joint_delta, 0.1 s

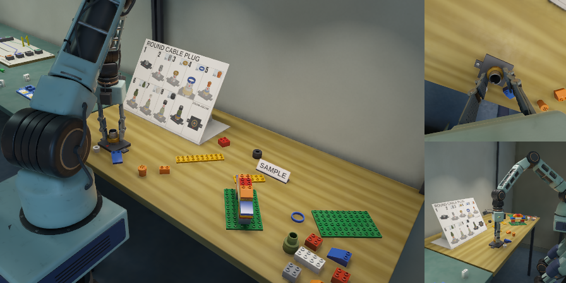R joints -16 46 30 98 -31 45 -153, 437 317 50, -1 0 -100, 55 -83 0, 42. Torso joints 334. Base. Camera -255 -509 661, 73 45 -52, 56 -83 6

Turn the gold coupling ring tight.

R462486445501555482705493
